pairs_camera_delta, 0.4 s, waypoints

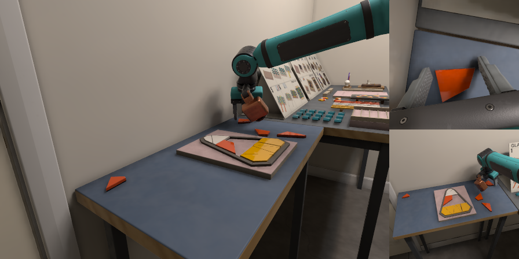R 203 -52 871, 13 78 61, 97 2 -24, 70. Camera 229, -4 -96 -29

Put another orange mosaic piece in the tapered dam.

position x=+0 y=+0 z=+1 rotation rx=+0.1 ry=-0.1 rz=+0.3 grip=-21
